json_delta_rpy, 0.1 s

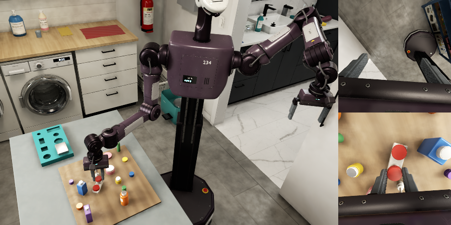R 422 -419 52, 10 4 -99, 31 -95 0, 30. L 309 451 451, 0 0 -100, 0 -100 0, 110. Base. Camera 1217 -49 1085, -80 -5 -60, -10 99 5

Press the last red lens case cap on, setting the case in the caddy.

{"right": {"position": {"x": 0.3, "y": 0.1, "z": -2.1}, "grip": 0.00}, "left": {"position": {"x": -0.1, "y": 0.4, "z": -0.1}}}
